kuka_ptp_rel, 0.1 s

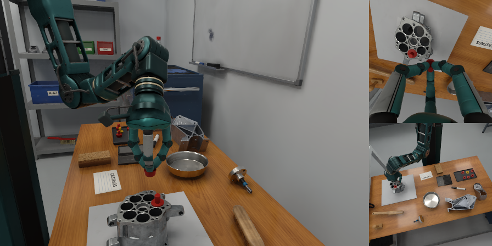R joints 38 12 110 -32 -97 -134, 346 -283 171, 0 1 -100, 10 100 1, 6, tips 0 -11 151, 10 6 151, -10 6 151. Torso joints 708. Base. Camera 332 -762 427, 18 93 -31, 98 -17 3

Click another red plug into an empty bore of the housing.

PTP_REL {A1 0.96, A2 0.44, A3 -1.68, A4 0.24, A5 0.80, A6 0.75}
GRIP(23.0)
